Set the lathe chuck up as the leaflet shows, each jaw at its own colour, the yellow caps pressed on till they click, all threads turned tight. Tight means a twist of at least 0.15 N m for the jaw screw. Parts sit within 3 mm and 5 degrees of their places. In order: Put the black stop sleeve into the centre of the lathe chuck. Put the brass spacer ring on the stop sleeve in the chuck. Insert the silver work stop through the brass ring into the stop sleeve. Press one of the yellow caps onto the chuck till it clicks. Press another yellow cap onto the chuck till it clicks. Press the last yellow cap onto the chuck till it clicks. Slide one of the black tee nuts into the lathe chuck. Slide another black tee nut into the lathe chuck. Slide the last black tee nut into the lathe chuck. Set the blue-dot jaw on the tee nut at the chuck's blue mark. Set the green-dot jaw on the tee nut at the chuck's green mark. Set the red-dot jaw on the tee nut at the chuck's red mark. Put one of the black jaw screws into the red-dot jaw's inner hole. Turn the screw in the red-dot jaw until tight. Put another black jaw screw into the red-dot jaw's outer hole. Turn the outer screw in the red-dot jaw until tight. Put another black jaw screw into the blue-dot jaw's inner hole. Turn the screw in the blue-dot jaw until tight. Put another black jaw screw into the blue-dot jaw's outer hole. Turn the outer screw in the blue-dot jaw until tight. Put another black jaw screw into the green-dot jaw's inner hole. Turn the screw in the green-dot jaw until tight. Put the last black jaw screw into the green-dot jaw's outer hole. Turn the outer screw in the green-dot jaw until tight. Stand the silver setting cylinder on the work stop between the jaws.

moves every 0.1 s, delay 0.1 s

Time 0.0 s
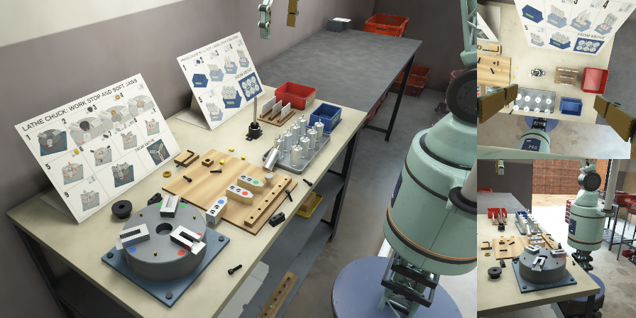C536 R535587553500600500556500583176e606438484

hold
B500496500
B500484500
B500469500
B500456499
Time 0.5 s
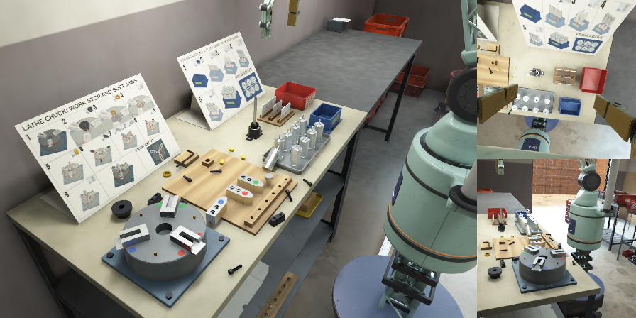C536 R539587558500600501556499583176e609438488

B501447499
B501444500
B500447500
B500455500
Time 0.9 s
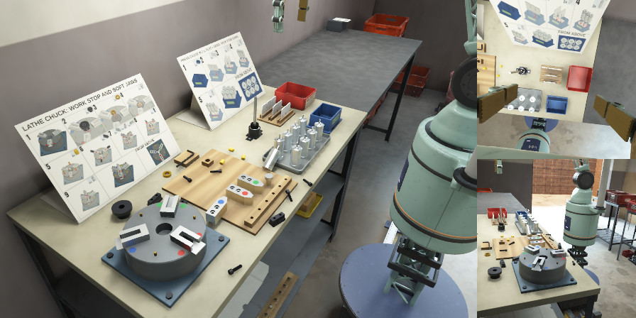C536 R551587577500600500557500582176e622438507

B500467500
B500483500
hold
hold
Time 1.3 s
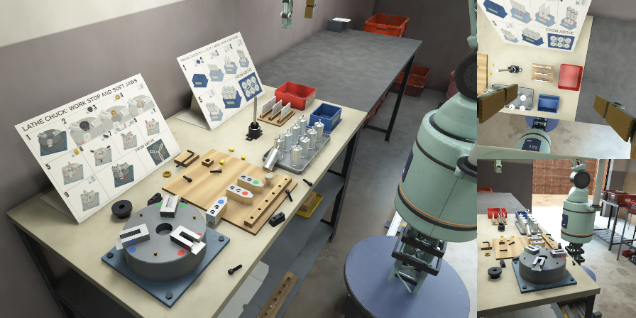C536 R557587585499600499557501582176e627438515

hold
hold
hold
R500501500
R500505500e500506500
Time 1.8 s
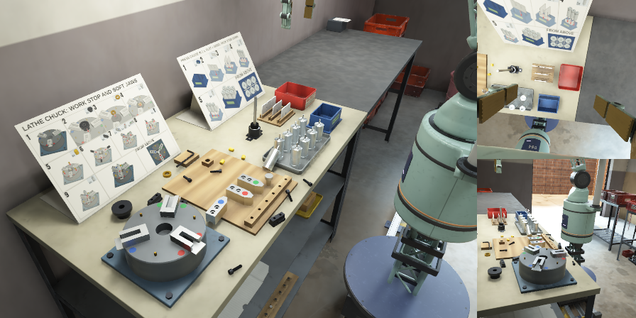C536 R556587584500600500557500582176e627438514

R500514500e500514500
R500522500e500521501
R500527500e499523502
R500526500e499523501
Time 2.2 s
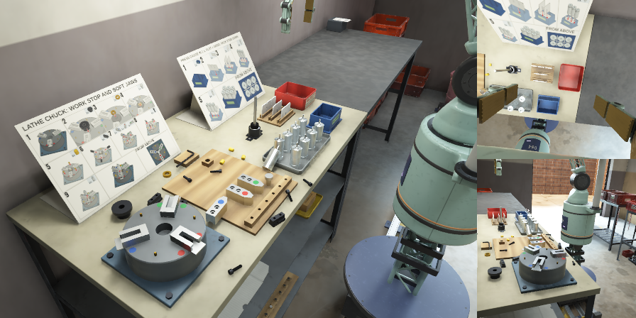C536 R556594584500600500557500582176e627446515

R500524500e500522500
R500521500e501521499
R500516500e502520498
Re503513498
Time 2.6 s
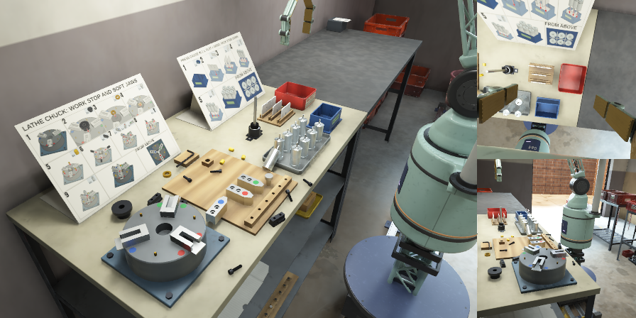C536 R556603584500600500557500582176e627455515

hold
hold
hold
hold
